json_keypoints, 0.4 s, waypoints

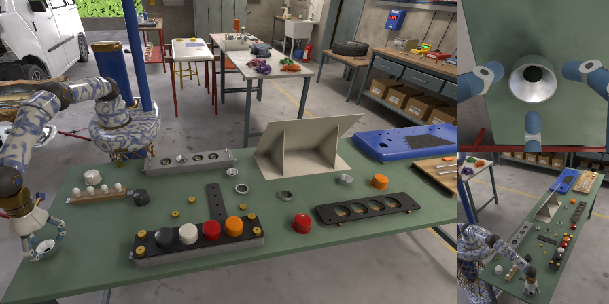R 684 -126 37, 0 -1 -100, 50 87 -1, 64, tips 0 -40 147, 35 20 147, -35 20 147. Base. Camera 1244 325 700, -81 18 -57, 20 98 1
{"arm": {"points": [683.4, -124.4, 157.2, 662.9, -162.1, 37.6, 704.6, -89.4, 36.8], "thumb": [0.0, -39.5, 146.9], "index": [34.9, 19.9, 146.6], "middle": [-34.5, 20.2, 146.6]}, "base": [0.0, 0.0, 0.000]}

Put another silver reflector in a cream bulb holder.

{"arm": {"points": [682.5, -125.2, 146.8, 663.0, -161.9, 26.6, 705.0, -89.2, 27.0], "thumb": [0.0, -39.7, 146.9], "index": [35.1, 19.9, 146.6], "middle": [-34.4, 20.4, 147.0]}, "base": [0.2, -0.1, 0.000]}
